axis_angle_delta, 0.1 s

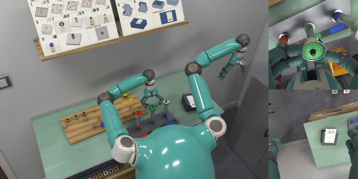R 341 -490 405, 0 0 -100, 0 100 0, 126, tips 0 -75 146, 12 74 147, -12 74 147. L 430 -37 179, -18 -8 -98, -15 -98 11, 38, tips 0 30 130, 12 -26 131, -12 -26 131. Base. Camera -671 374 1376, 72 -19 -67, -26 -96 -1

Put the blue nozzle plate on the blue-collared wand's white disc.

left gripper: 4.7; thumb: 0.0 0.3 0.0; index: 0.0 -0.5 0.0; middle: 0.0 -0.6 0.0
base: 0.0 0.0 0.0
